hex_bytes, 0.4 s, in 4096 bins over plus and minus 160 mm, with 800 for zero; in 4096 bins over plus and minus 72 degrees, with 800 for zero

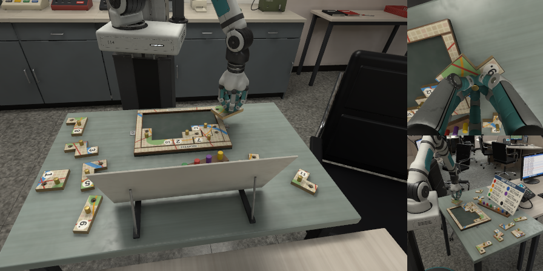R 123 487 803, 0 100 0, 53 0 -85, 7, tips 0 -10 147, 10 -3 146, 7 9 147, -7 10 147, -11 -3 147. Base. Camera 568, 2 62 79, 100 -4 0

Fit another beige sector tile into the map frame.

70F6CF8037FA803533FA4800800800800800800800800800800800800800800800800800800
